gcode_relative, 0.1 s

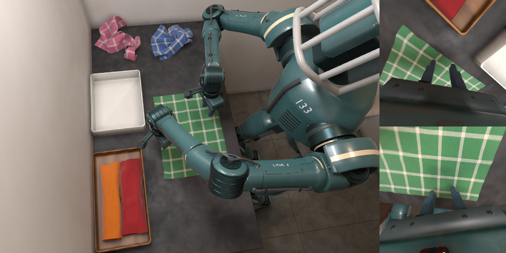R 299 -138 60, -2 5 -100, 32 -95 -5, 37. L 492 -28 65, -1 -3 -100, 43 -90 3, 35. Camera 511 372 1063, -12 -40 -91, -99 15 6

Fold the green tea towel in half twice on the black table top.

T1 G91 G1 X-5.6 Y7.9 Z-3.2 A-0.3 B-0.2 C-2.2 S37.0
T2 G91 G1 X0.1 Y-5.9 Z-3.0 A0.3 B0.0 C-3.3 S35.1
